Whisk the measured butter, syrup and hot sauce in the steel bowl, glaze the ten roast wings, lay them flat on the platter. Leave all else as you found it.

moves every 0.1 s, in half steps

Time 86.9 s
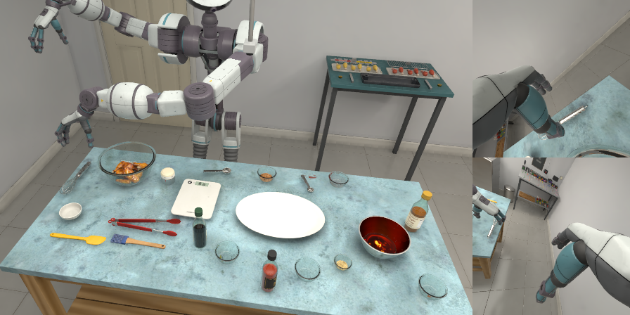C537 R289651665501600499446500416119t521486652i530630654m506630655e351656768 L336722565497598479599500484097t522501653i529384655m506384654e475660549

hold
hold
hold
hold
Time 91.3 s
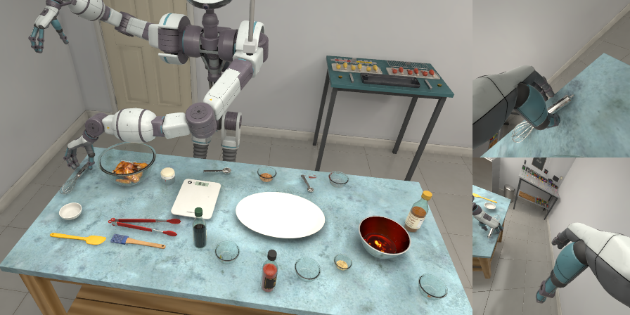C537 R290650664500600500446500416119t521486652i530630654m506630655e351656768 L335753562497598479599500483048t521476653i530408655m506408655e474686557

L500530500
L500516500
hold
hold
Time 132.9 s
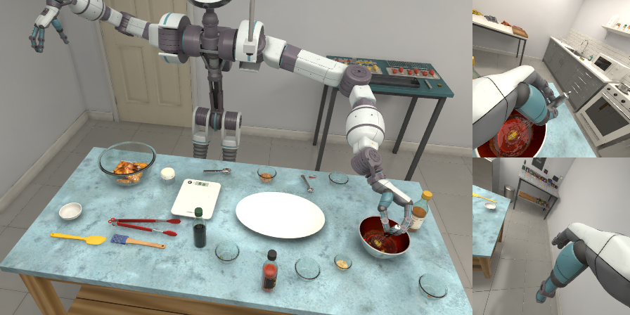C537 R289650665500600500446500416119t521486652i530630654m506630655e351656768 L643716443476557422404500529014t522460652i530426654m506427653e640662605

L485504551t502466486
L501500524e513478518
L519494451e478526459
L501500478e489512479
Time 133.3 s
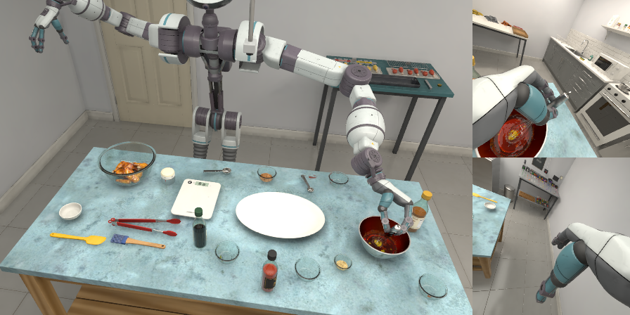C537 R289650665500600500446500416119t521486652i530630654m506630655e351656768 L643716443477557422404500529014t521460652i530426654m506427653e640661605

L478502547
L497500525
L526500456
L505500477
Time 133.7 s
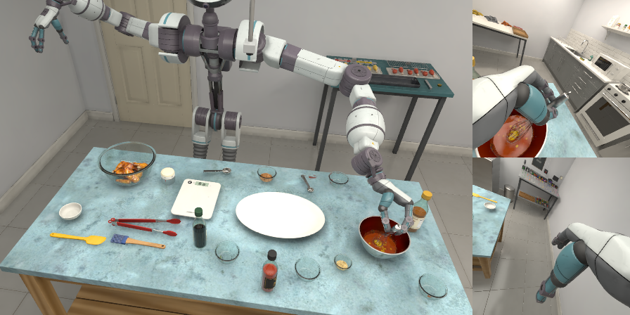C537 R289650665500600500446500416119t521486652i530630654m506630655e351656768 L644716443477557421404500528014t521460652i530426654m506427654e640661605

L470504545
L493502523
L535494459
L509498479
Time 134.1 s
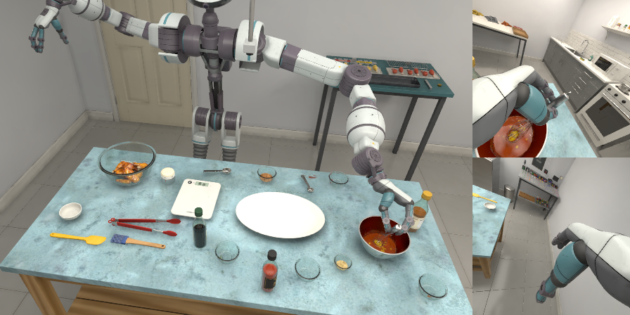C537 R289650665500600500446500416119t521486652i530630654m506630655e351656768 L645716444477557422404500528014t521460652i530426654m506427654e640661606

L463504541
L489500520
L539494462
L512498482
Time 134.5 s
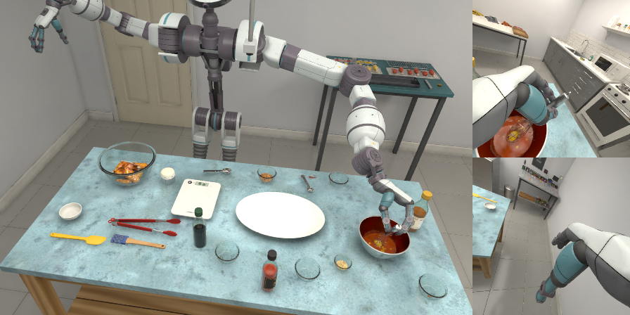C537 R289651665500600500446500416119t521486652i530630654m506630655e351656768 L645716444477558422404500528014t521460652i530426654m506427654e640661606

L459504538
L487502520e510482513
L546496467
L516498482
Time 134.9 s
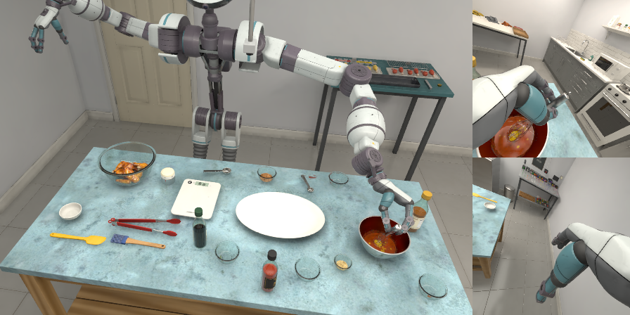C537 R289651665500600500446500416119t521486652i530630654m506630655e351656768 L646716444477558422404500528014t521460652i530426654m506426654e640661606

L454500529
L484500516
L549496475
L518498485
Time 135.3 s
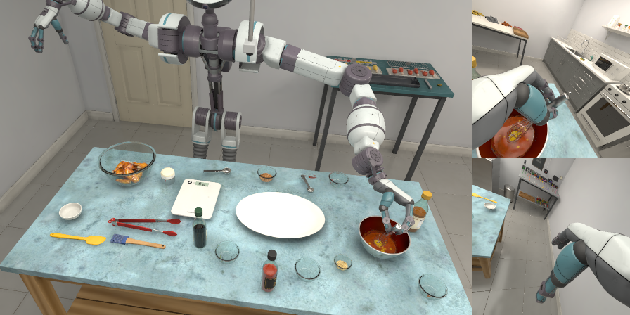C537 R289651665500600500446500416119t521486652i530630654m506630655e351656768 L646716445477558422404500528014t521460652i530426654m506426654e641661606

L449504523
L482502513
L556496480
L536498485e495502491
